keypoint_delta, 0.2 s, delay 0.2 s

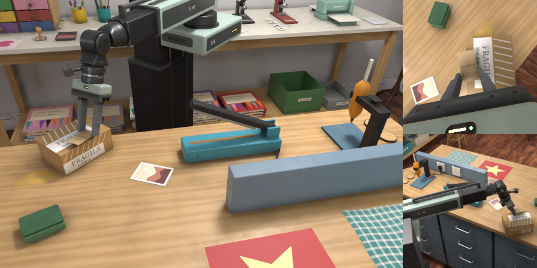R -333 563 818, -15 92 -35, -89 3 45, 44. Camera 1550, 1 58 82, 100 -2 0

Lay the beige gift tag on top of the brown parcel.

R460503526491508518504504523
